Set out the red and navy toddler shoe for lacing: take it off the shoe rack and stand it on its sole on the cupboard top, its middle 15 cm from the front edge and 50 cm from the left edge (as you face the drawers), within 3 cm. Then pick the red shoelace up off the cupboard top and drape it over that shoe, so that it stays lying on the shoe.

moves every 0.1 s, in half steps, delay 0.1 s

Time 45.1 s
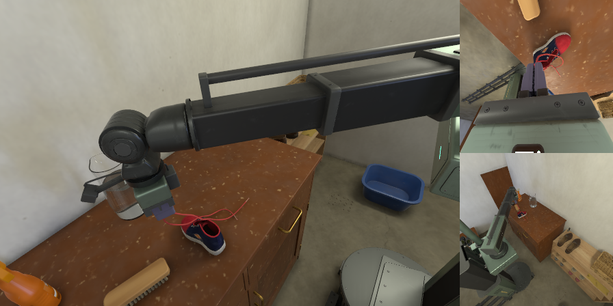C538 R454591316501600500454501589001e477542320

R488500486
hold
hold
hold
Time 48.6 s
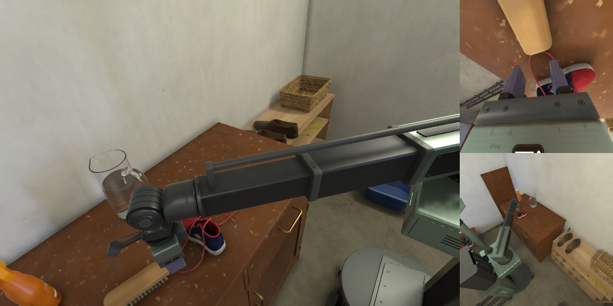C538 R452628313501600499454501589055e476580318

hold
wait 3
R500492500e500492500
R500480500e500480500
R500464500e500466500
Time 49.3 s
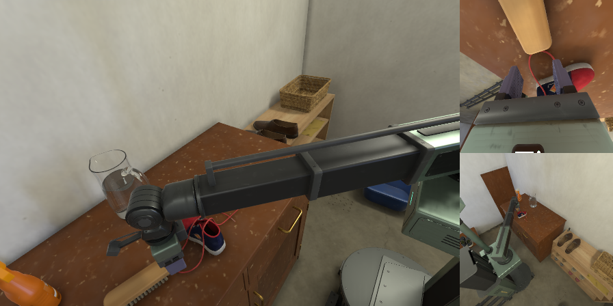C538 R452626313501600499454501589055e476578318

R500452500e500458500
R500442500e500456500
R500444500e500456500
R500444500e502458500
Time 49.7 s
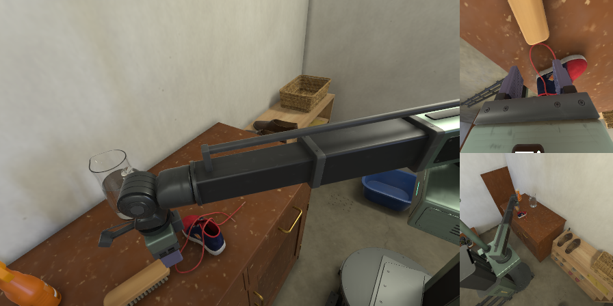C538 R452617313501600499454501589055e476568318

R500444500e502458500
R500444500e502458500
R500444500e502458500
R500444500e502458500
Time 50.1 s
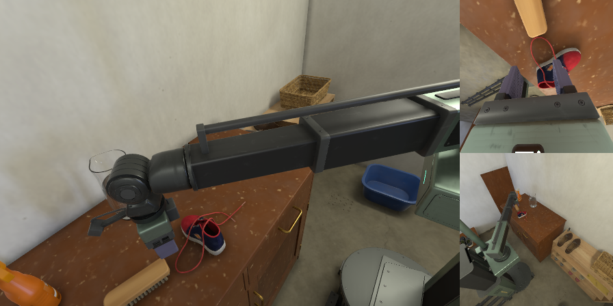C538 R452607313501600499454501589055e476558318

R500448500e502458500
R500458500e502458500
R500476500e502476500
hold
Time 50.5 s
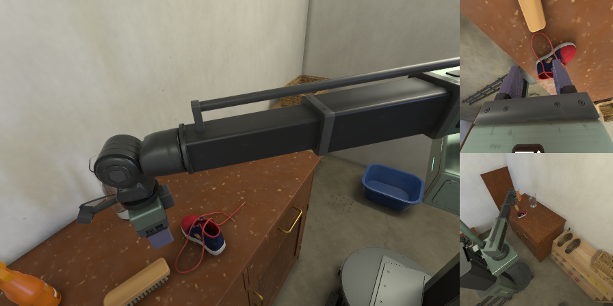C538 R452598313501600499454501589055e476550318

hold
hold
hold
hold
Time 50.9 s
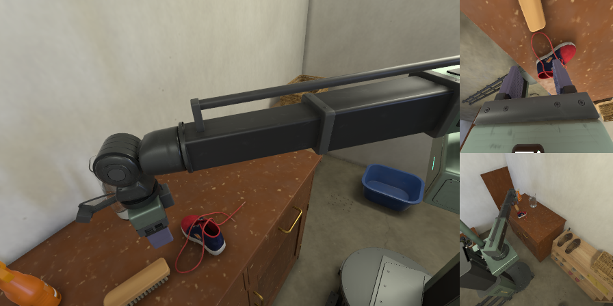C538 R452599313501600499454501589055e476550318

hold
hold
hold
hold
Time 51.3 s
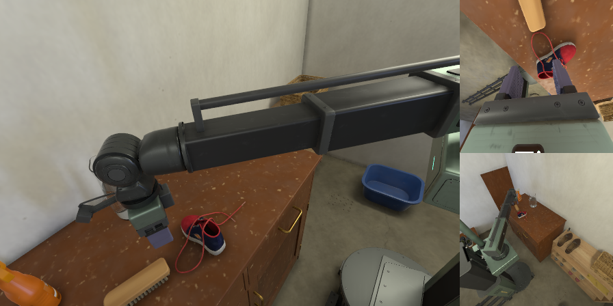C538 R452599313501600499454501589055e476550318

hold
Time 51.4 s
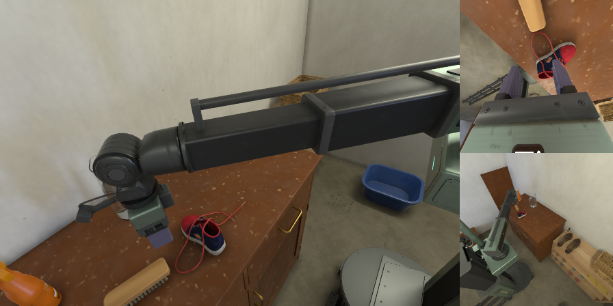C538 R452599313501600499454501589055e476550318

hold
hold
hold
hold
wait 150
done
